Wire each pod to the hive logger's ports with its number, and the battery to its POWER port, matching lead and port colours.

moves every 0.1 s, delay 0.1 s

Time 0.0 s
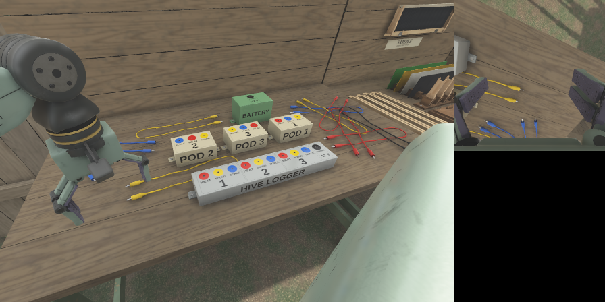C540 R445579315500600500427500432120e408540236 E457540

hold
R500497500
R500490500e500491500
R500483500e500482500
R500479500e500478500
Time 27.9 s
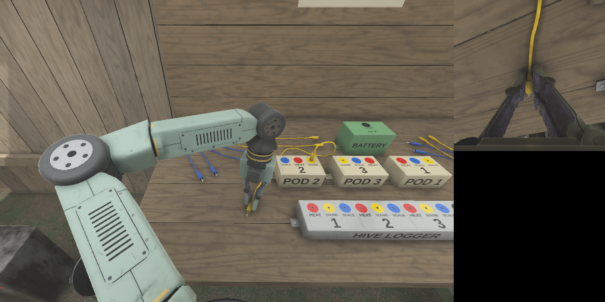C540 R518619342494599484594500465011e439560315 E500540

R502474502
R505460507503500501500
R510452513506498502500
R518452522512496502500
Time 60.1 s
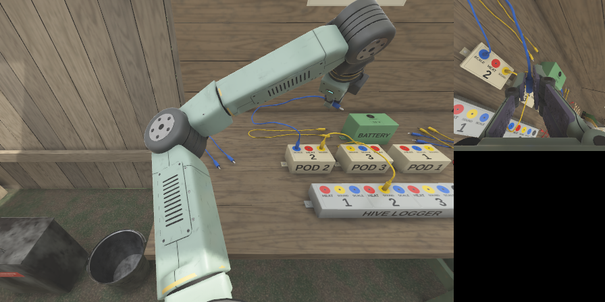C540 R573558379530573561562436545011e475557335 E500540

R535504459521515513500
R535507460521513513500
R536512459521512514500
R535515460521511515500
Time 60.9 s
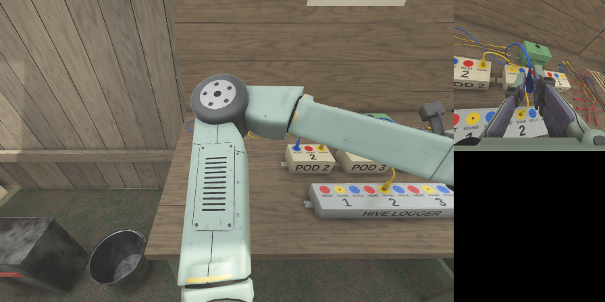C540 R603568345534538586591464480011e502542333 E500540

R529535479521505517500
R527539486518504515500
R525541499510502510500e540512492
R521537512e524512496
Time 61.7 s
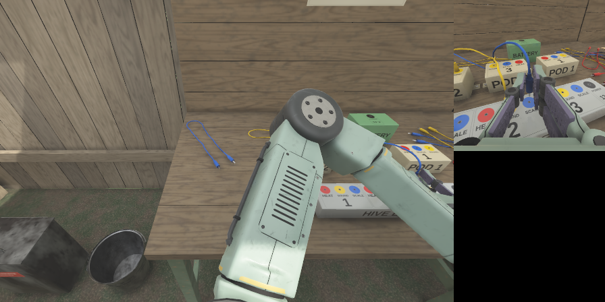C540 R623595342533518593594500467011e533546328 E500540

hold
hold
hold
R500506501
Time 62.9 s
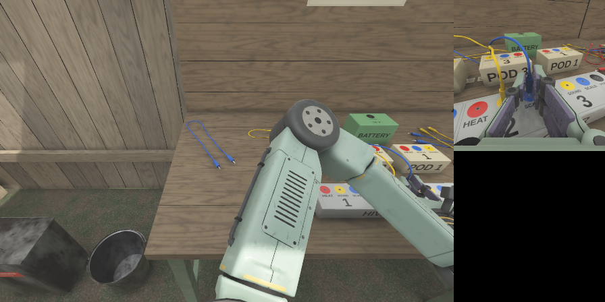C540 R624602344533517593594499466011e535551330 E500540

R500506500499500501500
R500511501498500501500
R500515501496500501500
R500516501495500502500
R500516501
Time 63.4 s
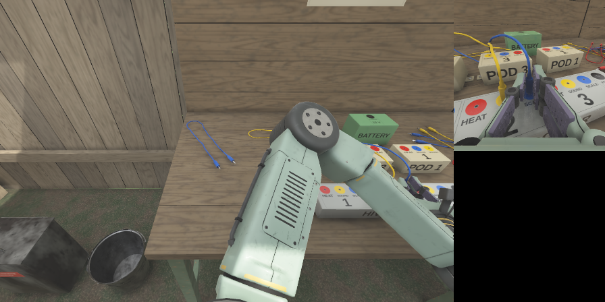C540 R624604344533518593594499467011e535553330 E500540

R500512501
R500505500499500501500
R500500500501500500500
R500498500501500500500e501495498
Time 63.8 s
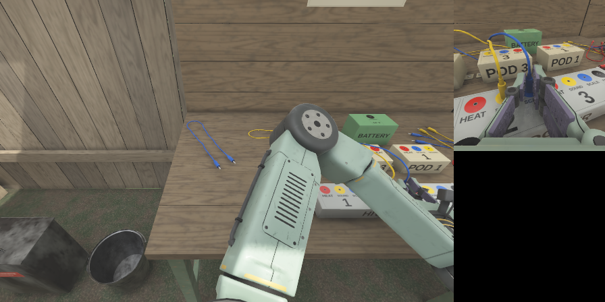C540 R624605344533518593594499467011e535553330 E500540

hold
hold
R500498500501500500515
hold
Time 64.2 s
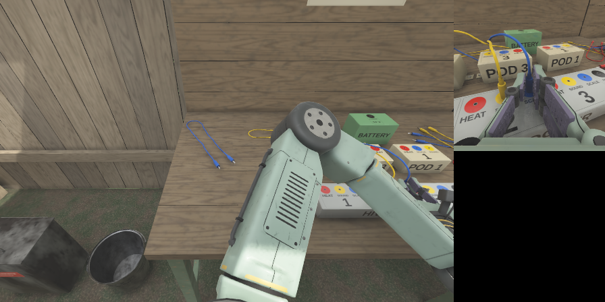C540 R624605344533518593594499467011e535552330 E500540

hold
hold
hold
hold
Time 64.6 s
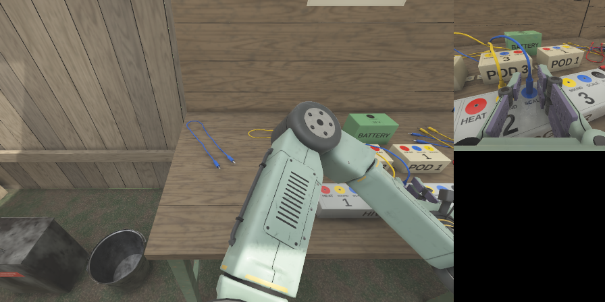C540 R624604344533517593594500467026e535552330 E500540

hold
hold
R496494490
R491486479499500499500
R486473474496500496500
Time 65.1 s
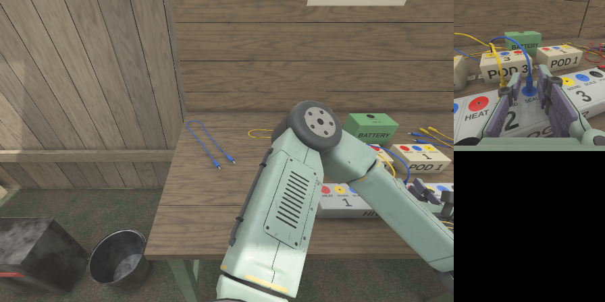C540 R622603341533517593594499466026e535552329 E500540

R484462476491499493500
R484458487485497489500
R485460499480496486500e464491508
R486463510478494484500
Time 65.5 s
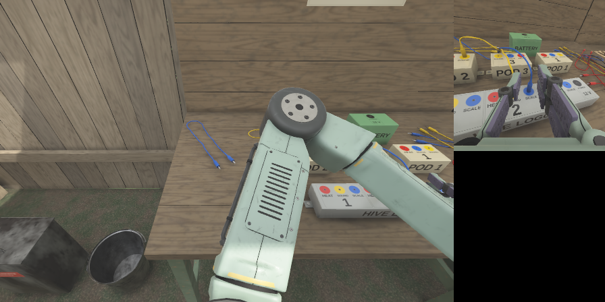C540 R616587333534529590594482470026e528546330 E500540

R487468516478493484500
R487473521477492484500
R486476524478491485500
R486480526478490486500
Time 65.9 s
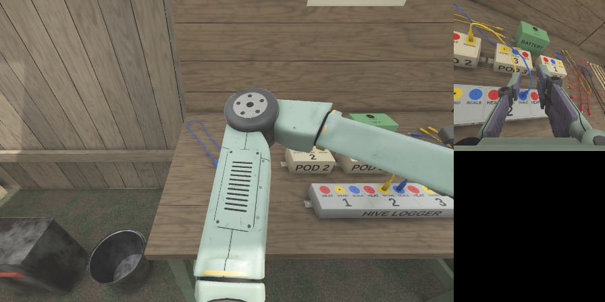C540 R610574340534550580588453491026e512548335 E500540

R487485528478489487500
R486490529478488488500
R486494529479487489500
R485497529478485490500e487506502
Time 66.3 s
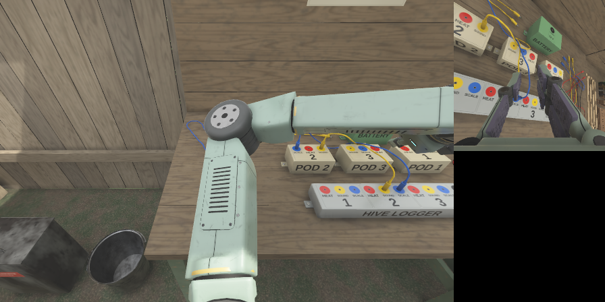C540 R604568352533568566576440523026e503555338 E500540

R486501529478485491500e487499500
R486504528479484492500e491504501
R485508528479483493500e496510502
R487512525481484494500
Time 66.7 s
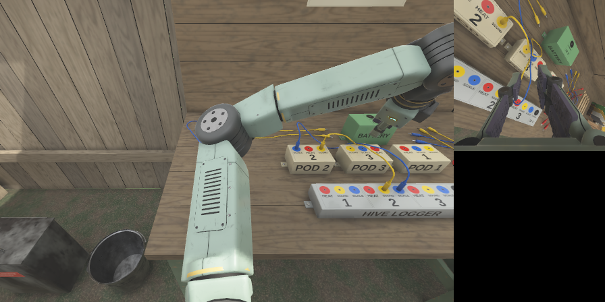C540 R598569364530583548559445559026e499558339 E500540

R489513521483485496500
R491513517485487497500
R493512514488489498500e499501500
R495507509493493499500
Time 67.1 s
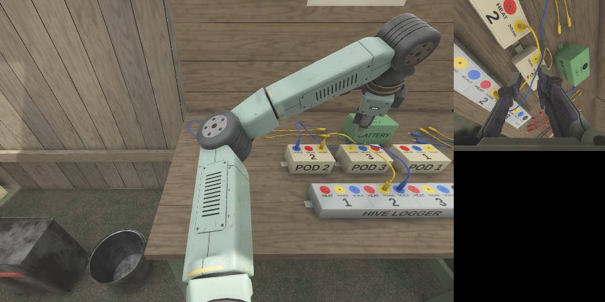C540 R593574373527591532541459581026e499562340 E500540

hold
hold
hold
hold
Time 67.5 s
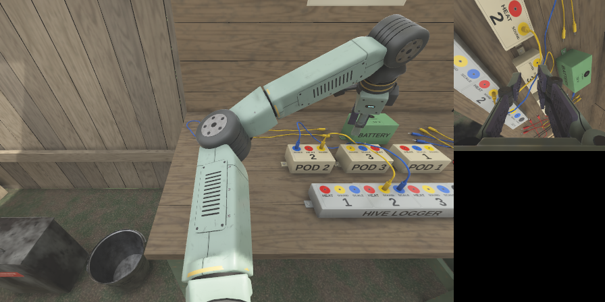C540 R592575374526592530537462585026e499561339 E500540

B507497500
B520493501
B535488502
B546484502
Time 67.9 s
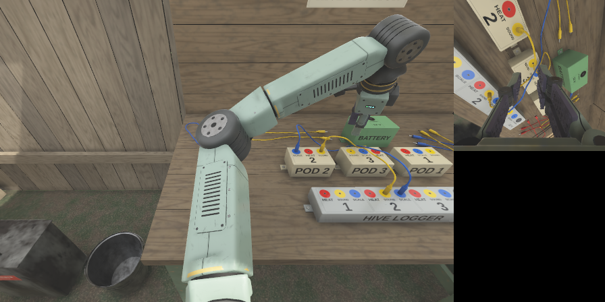C540 R592575374526592530537462584026e498561338 E500540

B553481502
B555480502
B554481503
B546484502
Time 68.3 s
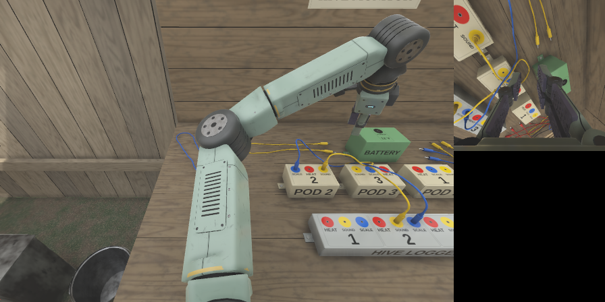C540 R592575374526592530537462585026e498561336 E500540

B536488502
B522492501
B509497500
hold
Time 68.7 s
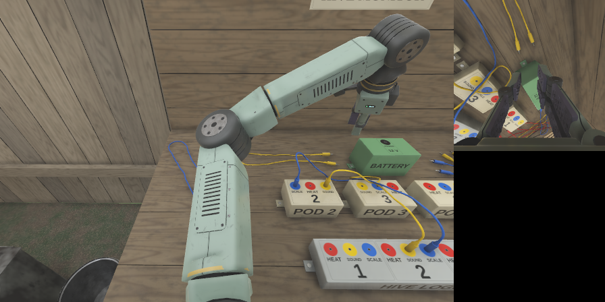C541 R592575374526592529538462585026e498561338 E500540

hold
R500500500
hold
hold
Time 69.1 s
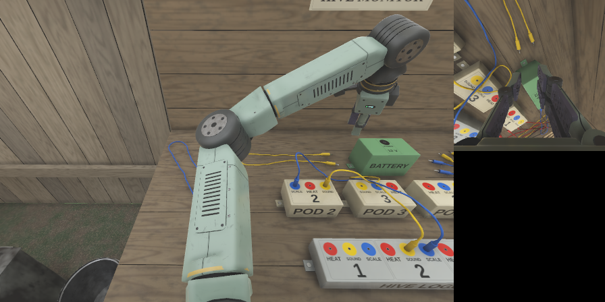C540 R592575374526592530537462585026e499561339 E500540

hold
hold
R500501501499499500500
R498506505495495500500
R495513510490491499500
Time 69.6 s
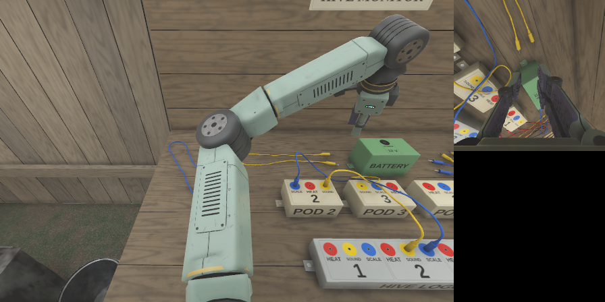C540 R593575374526592530537462585026e499561339 E500540

R494520514486487499500
R493525515484484500500e504500500
R495529514484483501500
R495529512485483502500
